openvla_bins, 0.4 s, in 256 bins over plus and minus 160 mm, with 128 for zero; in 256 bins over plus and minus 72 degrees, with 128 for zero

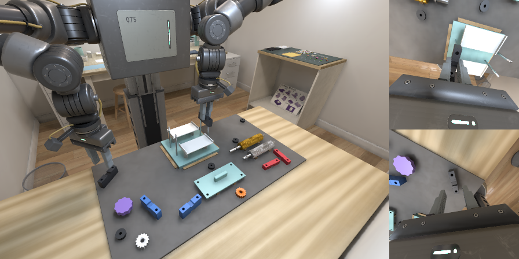R -281 98 542, -1 80 60, -95 -20 24, 40. L 41 -53 673, -5 80 60, -84 29 -45, 15. Base. Camera 497, 1 -80 -59

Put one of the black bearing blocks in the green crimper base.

128 128 128 128 128 128 92 128 132 131 128 128 128 0 128 128 128
